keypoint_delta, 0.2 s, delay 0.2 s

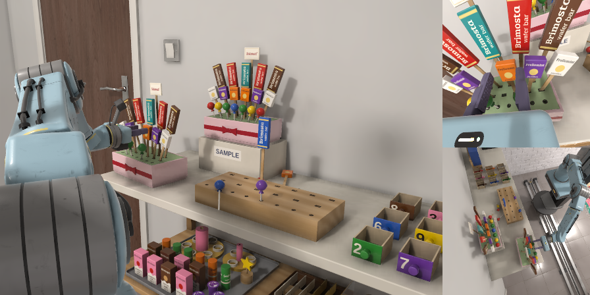R -232 230 1103, 69 1 72, 72 5 -69, 38. Base. Camera 391, 0 25 97, 100 -1 0

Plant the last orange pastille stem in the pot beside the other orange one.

R532453447481542506487533513 B500500500
